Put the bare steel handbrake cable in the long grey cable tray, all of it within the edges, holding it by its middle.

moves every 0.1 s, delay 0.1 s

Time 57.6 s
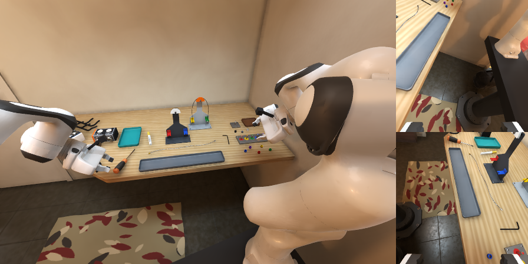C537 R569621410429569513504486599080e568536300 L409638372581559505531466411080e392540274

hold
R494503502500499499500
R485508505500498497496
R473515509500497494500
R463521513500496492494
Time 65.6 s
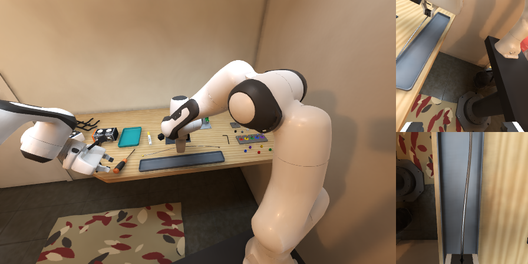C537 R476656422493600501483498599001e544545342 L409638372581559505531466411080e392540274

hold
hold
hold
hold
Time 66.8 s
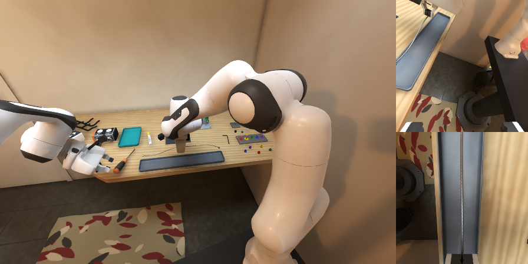C537 R476656422493600501483498599001e544545342 L409638372581559505531466411080e392540274

hold
hold
hold
hold
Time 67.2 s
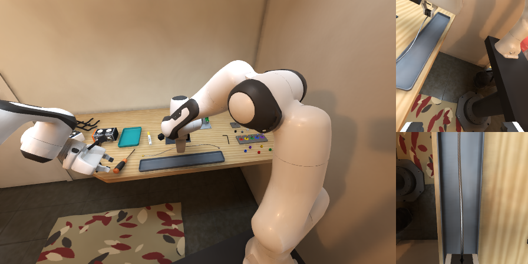C537 R476656422493600501483498599001e544545342 L409638372581559505531466411080e392540274

hold
hold
hold
hold
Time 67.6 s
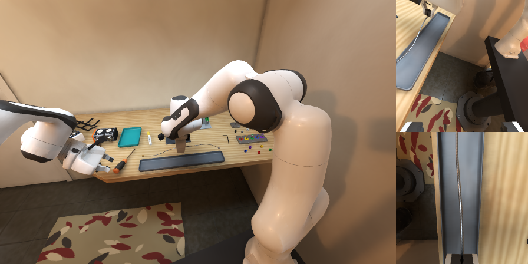C537 R476656422493600501483498599001e544545342 L409638372581559505531466411080e392540274

hold
hold
hold
hold
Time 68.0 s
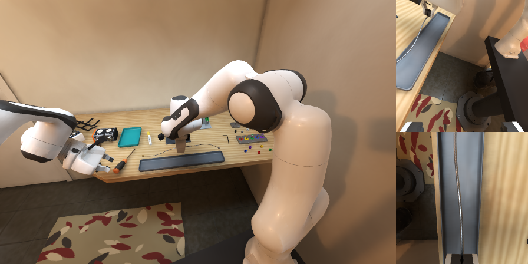C537 R476656422493600501483498599001e544545342 L409638372581559505531466411080e392540274

hold
hold
hold
hold
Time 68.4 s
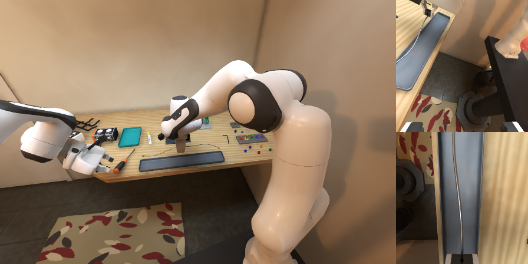C537 R476656422493600501483498599001e544545342 L409638372581559505531466411080e392540274

hold
hold
hold
hold
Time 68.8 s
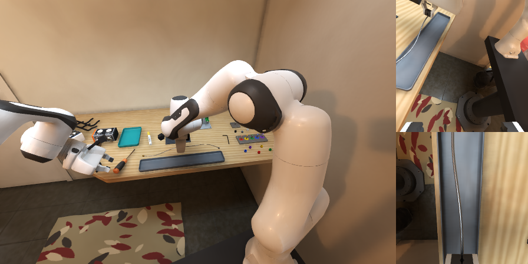C537 R476656422493600501483498599001e544545342 L409638372581559505531466411080e392540274

hold
hold
hold
hold
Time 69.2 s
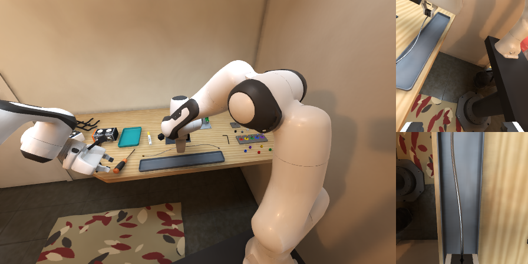C537 R476656422493600501483498599001e544545342 L409638372581559505531466411080e392540274

hold
hold
hold
hold
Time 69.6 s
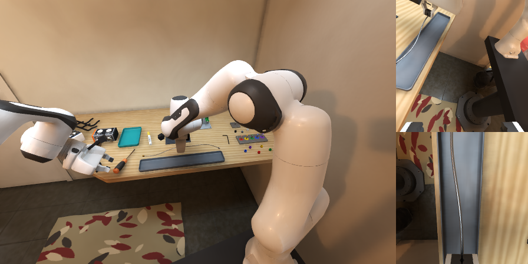C537 R476656422493600501483498599001e544545342 L409638372581559505531466411080e392540274

hold
hold
hold
hold
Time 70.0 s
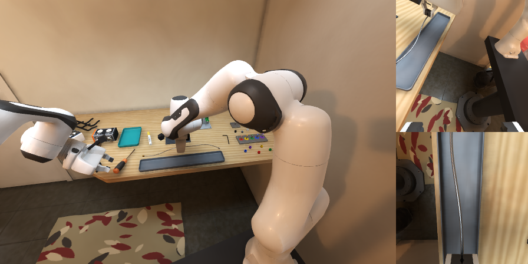C537 R476656422493600501483498599001e544545342 L409638372581559505531466411080e392540274

hold
R500509500500501500500
R500520500
R500531499
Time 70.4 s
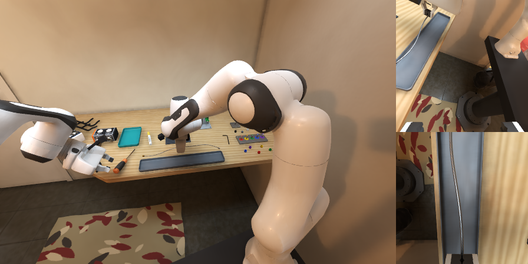C537 R476657422493600501484498599001e543546343 L409638373581559505531466411080e392540274

R500535500500500501500
R499538500
R500537500e482515512
R500530499e481513506
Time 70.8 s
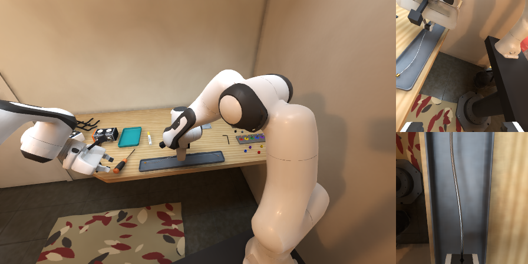C537 R475674422492600500484499599001e536552350 L409638372581559505531466411080e392540274

R499521499e484510502
R500513500e489507501
R500509500e493504500
hold
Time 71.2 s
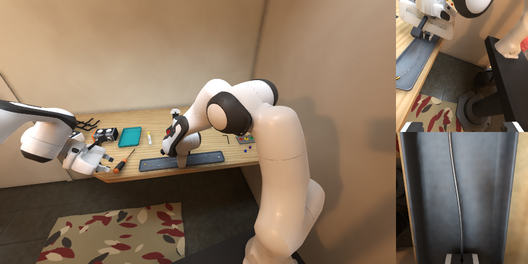C537 R476682422492600500484498599001e531556351 L409638373581559505531466411080e392540274

hold
hold
hold
hold
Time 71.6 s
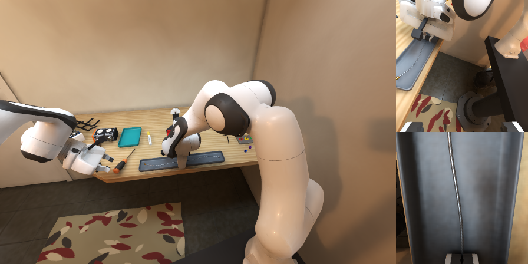C537 R476683422492600501484498599001e531556351 L409638372581559505531466411080e392540274

hold
R500500500500500500519
hold
hold
hold
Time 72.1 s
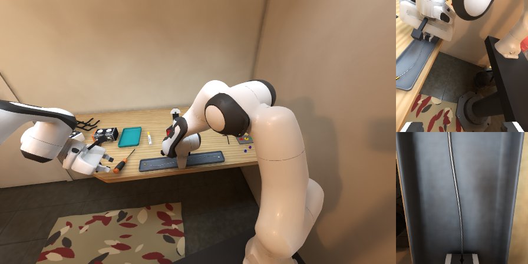C537 R476683421492600501484498599010e531556351 L409638372581559505531466411080e392540274

hold
hold
R500498500
R500489500
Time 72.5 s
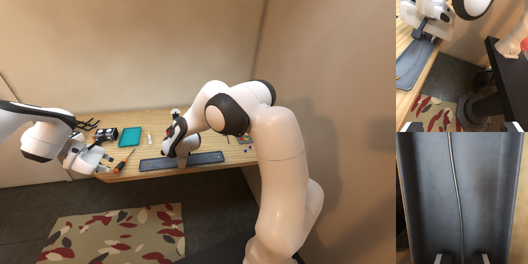C537 R476683421492600501484498599020e531556351 L409638372581559505531466411080e392540274

R500477500500500501515
R501466500499500506500
R504460499497500512531
R508458499497500515500
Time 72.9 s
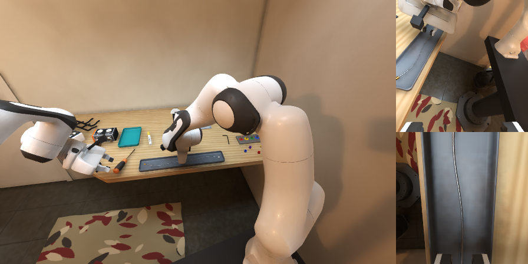C537 R476672421486599500484498599020e535551348 L409638372581558505531466411080e392540274

R510459499497500515540
R513460499496499515527
R515460499496499516520
R516460499497500516500
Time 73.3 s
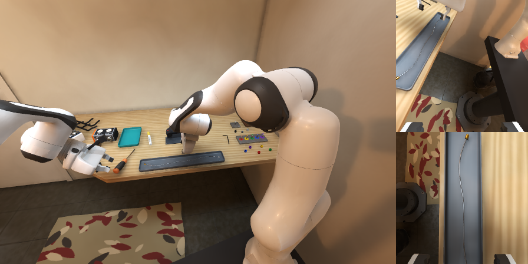C537 R481654421464593495484499599077e547543340 L409638372581558505531466411080e392540274

R516461499497500515500
R516466499496500513500
R514472500497500512500
R511478500498500509500
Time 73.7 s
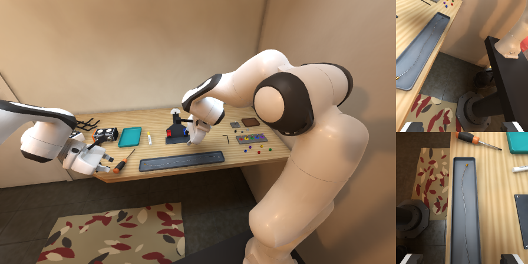C537 R488638420445583492484499599080e556539330 L409638373581558505531466411080e392540274

R508484499498499507500
R504491499
R502497500499500501500
hold
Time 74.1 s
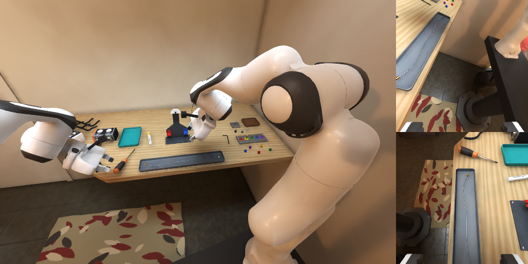C537 R490632420438578490484500599080e559537327 L409638373581558505531466411080e392540274

hold
hold
hold
hold
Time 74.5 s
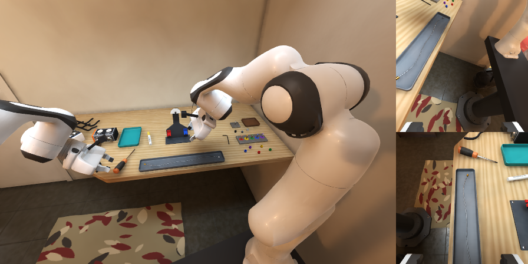C537 R491632420438578490484500599080e559537327 L409638372581559505531466411080e392540274

hold
hold
hold
hold
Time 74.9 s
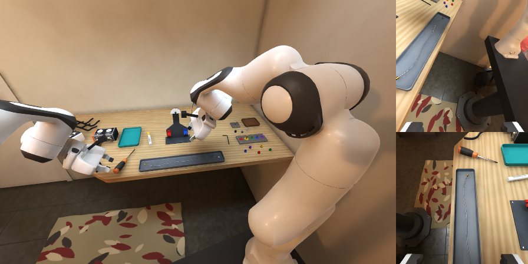C537 R490632420438578490484500599080e559537327 L409638372581559505531466411080e392540274

done
